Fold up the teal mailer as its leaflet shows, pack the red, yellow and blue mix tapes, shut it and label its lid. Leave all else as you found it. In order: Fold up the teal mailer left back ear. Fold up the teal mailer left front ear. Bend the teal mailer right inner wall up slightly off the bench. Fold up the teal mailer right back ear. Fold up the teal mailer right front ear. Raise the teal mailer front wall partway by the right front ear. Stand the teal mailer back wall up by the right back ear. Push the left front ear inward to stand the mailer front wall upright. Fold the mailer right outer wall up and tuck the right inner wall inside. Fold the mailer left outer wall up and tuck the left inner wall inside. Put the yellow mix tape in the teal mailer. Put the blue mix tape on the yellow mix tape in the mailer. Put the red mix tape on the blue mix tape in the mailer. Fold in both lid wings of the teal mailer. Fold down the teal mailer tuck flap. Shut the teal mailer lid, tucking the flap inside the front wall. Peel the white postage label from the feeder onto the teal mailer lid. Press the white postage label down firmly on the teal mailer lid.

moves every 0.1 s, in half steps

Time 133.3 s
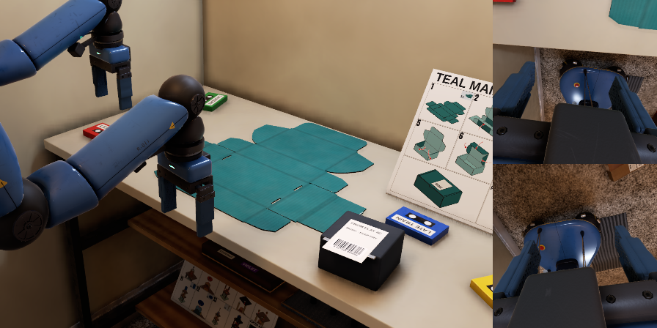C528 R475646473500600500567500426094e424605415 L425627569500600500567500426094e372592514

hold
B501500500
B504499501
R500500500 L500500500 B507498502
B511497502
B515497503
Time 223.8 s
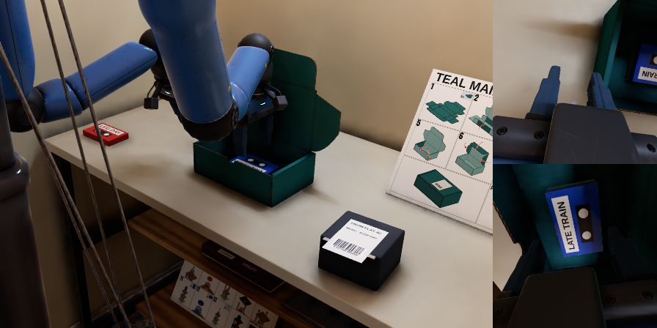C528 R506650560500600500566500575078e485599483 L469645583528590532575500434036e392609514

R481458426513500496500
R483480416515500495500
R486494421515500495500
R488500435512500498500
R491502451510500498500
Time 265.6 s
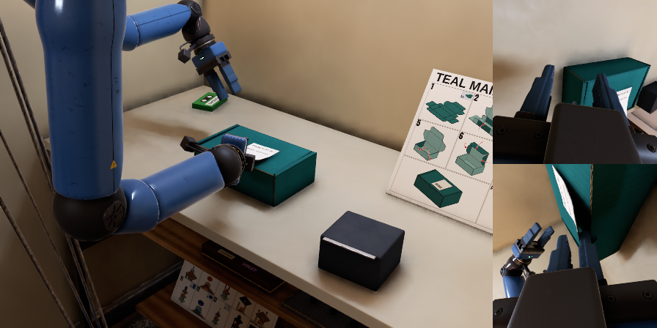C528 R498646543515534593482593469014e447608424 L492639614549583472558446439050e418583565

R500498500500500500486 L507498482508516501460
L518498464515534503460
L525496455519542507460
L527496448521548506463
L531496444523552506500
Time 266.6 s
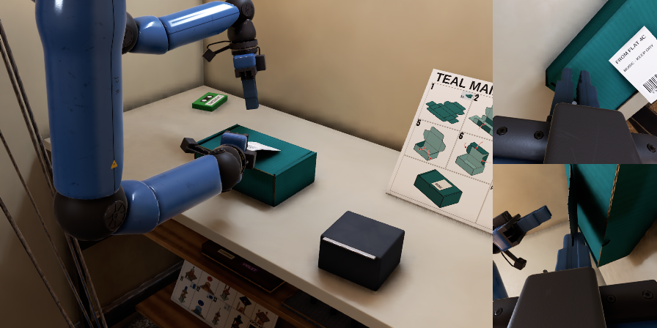C528 R500642545517524596489597478000e448608424 L507638587514597481484484403009e433582552

R523494524500500500500 L532504438524556508500
R520506523491500506500 L534512437523554506500
R513518514488500510500 L532522441521548506500
R503528506488500510500 L529530444519542505500
R498528500491500508500 L522530453515534503500
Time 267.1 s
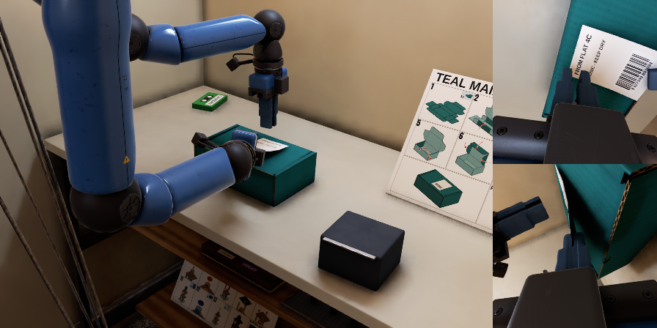C528 R504647550515532593483594470000e451609430 L516643570503600498442500419009e440581540

R498522498495500505500 L516524465513526504500
R498512498 L511512480
L503504493502504500500
hold
hold
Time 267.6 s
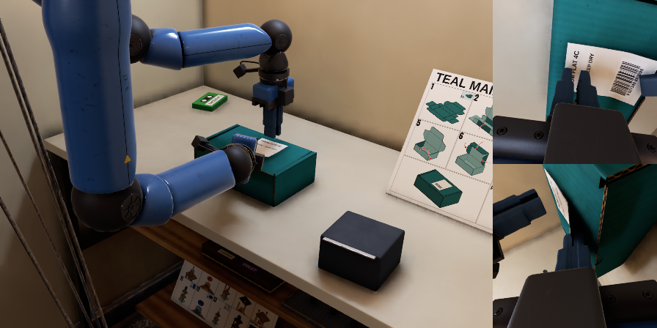C528 R503649549514534593481593469000e452609431 L517646567502600502434503425009e442581537

hold
hold
L502514500500498500500
L502528500498496500500
L500530500
R500500500500500500514 L500522502
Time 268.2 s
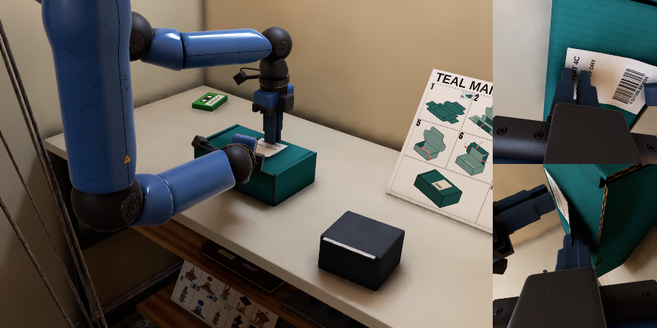C528 R503649549514534593481593469000e452609431 L518650567501600501436502424009e443580537

R500498500 L500514500
L500508500
R500494500
R500492498
R492494491 L500506500
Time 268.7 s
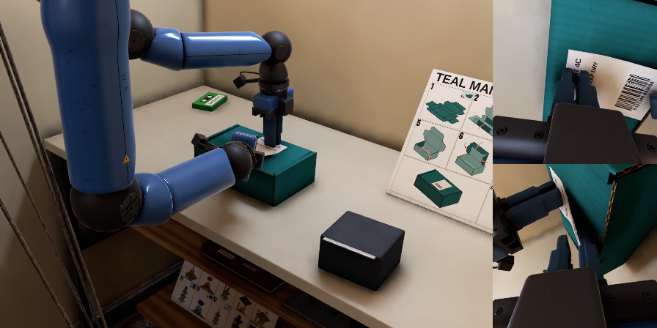C528 R503647549514534593481593469014e452608430 L518652567502600501436502423008e444579537

R484496480
R474496470
R473494462500500500516
R486490458 L498496498
R502486453 L495486495
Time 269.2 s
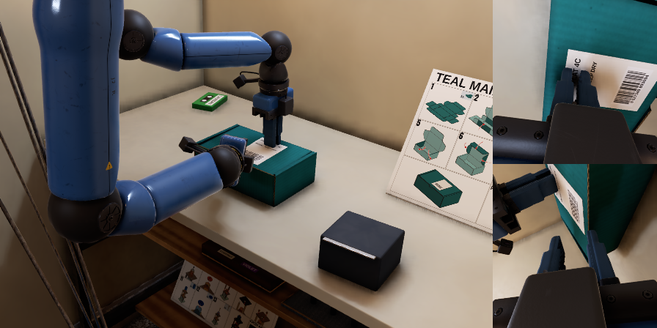C528 R498646540515534593481593469030e446607421 L517652567502600502436502423009e443580537

R507484450 L487484482
R507482450 L474492470
R506484454 L477508474
R505486459 L488516488
R506488464 L495518497
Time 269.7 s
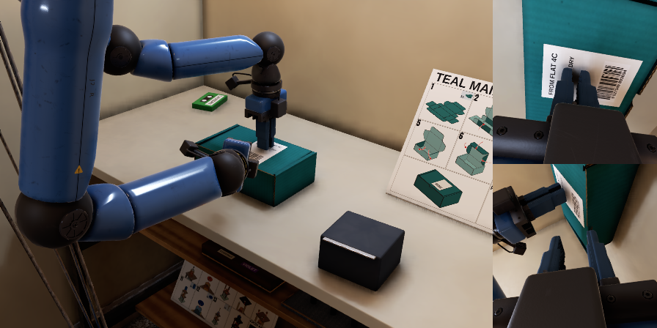C528 R500641527514534593481593469030e437605416 L513652561502600502436502424009e437586534

R507490472
R505496485 L500496500
R503500495 L497486496
L487484482
L474492470
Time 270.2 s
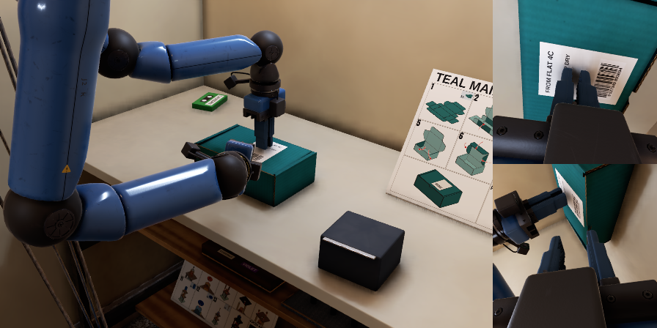C528 R501640523514534593481593469030e434605416 L512650560502600501436502423009e435588532

L477506476
L490518488
L497518496
L500512500
L500496500
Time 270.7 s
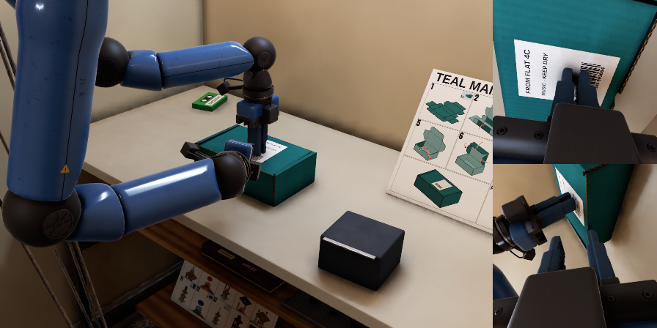C528 R500640523514534593481593469030e434605416 L509652556502600502436502424008e432591530

L497486496
L485484482
L472492470
L477506476
L490518488
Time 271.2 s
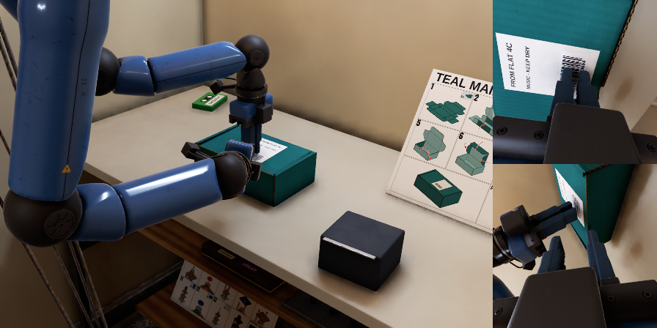C528 R501640523514534593481593469030e434605416 L504651552502600501436502423009e427595527

L497518496
L502512500
L502510502
hold
hold
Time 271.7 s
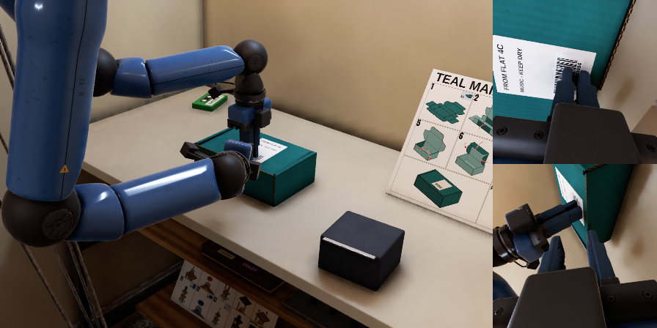C528 R500640523514534593481593469030e434605416 L504653551502600502436503423008e427595527

hold
hold
hold
R505502503
hold
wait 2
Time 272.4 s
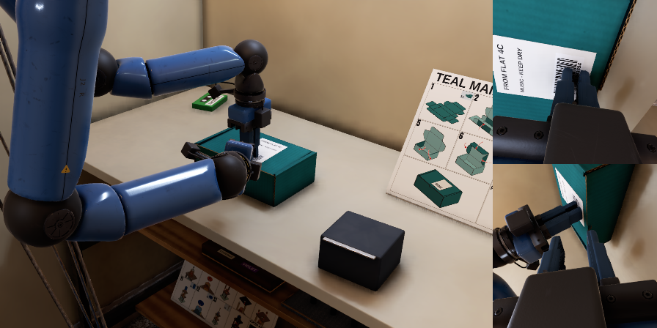C528 R501640523514534593481593469030e435605416 L504653551502600502436502423008e427595527

L488486502500500498500
L472462505504500497540
L451450509507500495540
L431454510510500490540
L417458513516500487540
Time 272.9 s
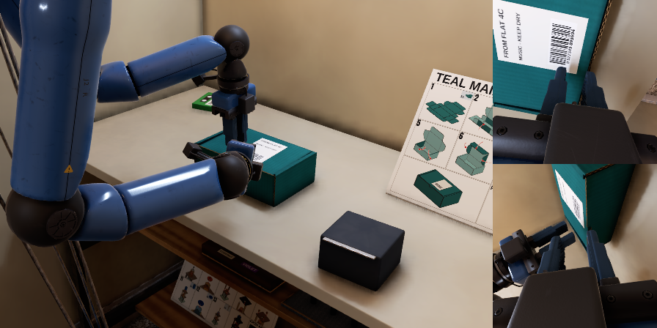C528 R501641523514534593481593469030e435605416 L494644553507600507436509424030e416601524

L411460516518500485530
L418466517516500487500
L429474515514500489500
L443478510513500492500
L455482508509500492500
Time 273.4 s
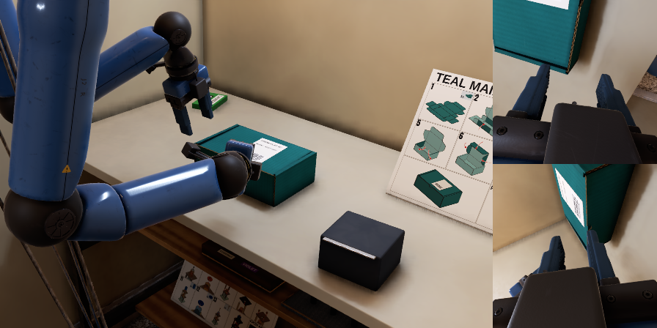C528 R501640523514534593481593469030e435605416 L473635556519596521438528427060e393608518

L472490505
L490498502502500500500
hold
L502500500
hold
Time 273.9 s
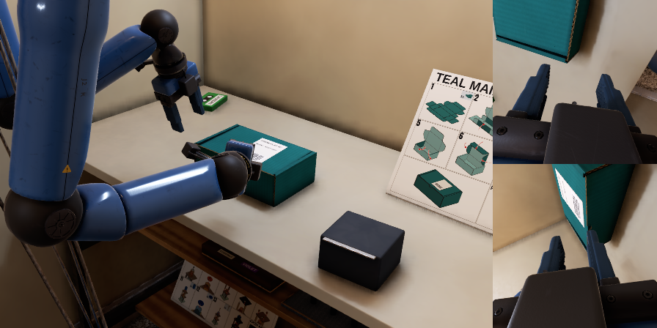C528 R501640523514534593481593469030e435605416 L470633557520595523439531427060e389608516

hold
hold
hold
hold
hold
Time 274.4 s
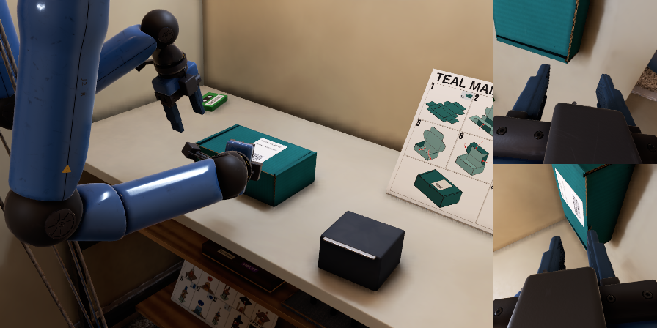C528 R501640523514534593481593469030e435605416 L470633557520595523439531427060e389608516

hold
hold
hold
hold
hold
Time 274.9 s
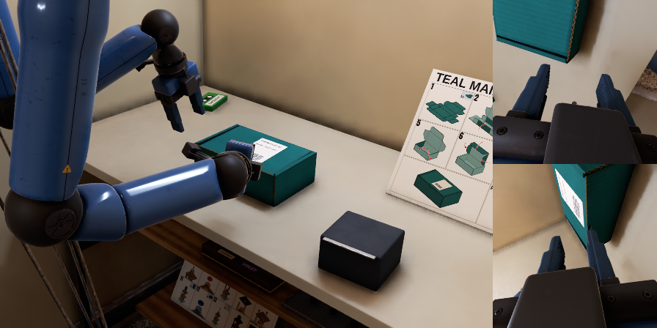C528 R501640523514534593481593469030e435605416 L470633557520595523439531427060e389608516

done
